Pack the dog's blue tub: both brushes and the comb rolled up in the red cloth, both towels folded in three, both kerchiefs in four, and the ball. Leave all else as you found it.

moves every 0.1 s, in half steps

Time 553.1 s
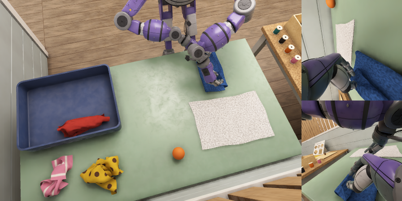C569 R588745423576562518536481409024t515528624i521568625m504567625r487567622e469715453 L595745379577562518497476597023t515472624i521434626m504434625r487432623e615680434

R484498501t500493500i500504500m500505500r500506500 L485498496t500506500i500493499m500494500r500495499e487512502
R481498501t500498500 L482496495t500501500i500499500r500498499e485512503
R481498501 L482498495e482512502
R481496501 L484498494e482510502
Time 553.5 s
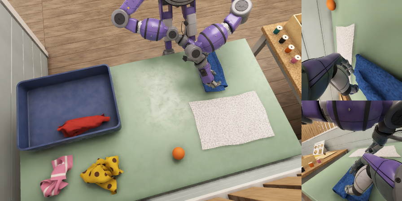C569 R584745423576562518537481409036t515521624i521572625m504572625r487572622e466712454 L592745377577562518497476597036t515478624i521427625m504428625r487428621e611683434

R481498501 L484498494e482510502
R481498501 L484496494e483510504
R476496500499500503500 L481494493499502503500e485508503
R473492499500500507500 L476494492500502507500e488508503
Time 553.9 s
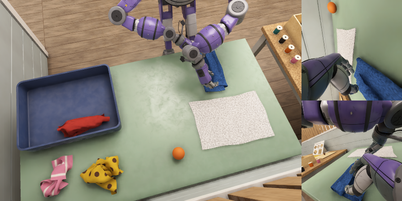C569 R579744423576563517537481409036t515521624i521572625m504572625r487573622e462708456 L588744376576562518497476597036t515478624i521428625m504428625r487427621e608685435

R468488500497500517500 L472490490498504518500e507506500
R468486500494500526500 L472486490497506528500e526506499
R471484500492500532500 L476484490498506533500e536508500
R473486499492500532500 L479486490498506533500
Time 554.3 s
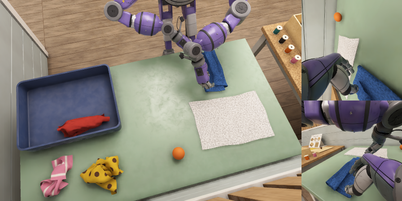C569 R572742423564575515539484409036t515521624i521572625m504572625r487573622e458699453 L582741374564575515505477597036t515478624i521428625m504428625r487427621e611686435

R481492501495498521500 L487492495499504520500
hold
hold
L500500500
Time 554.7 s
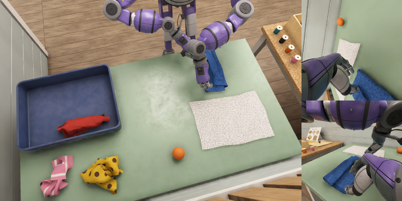C569 R569741423557581513541486410036t515521624i521572625m504572625r487573622e458696452 L580741373557581513509478597036t515478624i521428625m504428625r487427621e614687435

R504498499 L503500501498498501500
R519498499497496502500 L514500507492488503500
R536500500492492503500 L529500514486478505500
R543500500492490503500 L537500519483474507500
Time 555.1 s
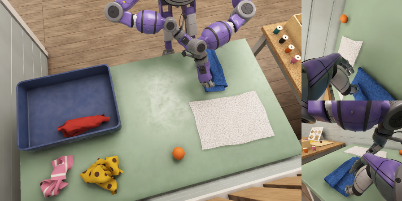C569 R573741423556582513544484412036t515521624i521572625m504572625r487573622e461700449 L583741375555583513501484599036t515478624i521428625m504428625r487427621e618688435

R544500501493488504500 L538500520483474507500
R546500503492488506500e541522465 L536500521483474504500
R547500502491490504500e542522466 L538502520483474504500
R552500501491490504500 L542504520485474506500
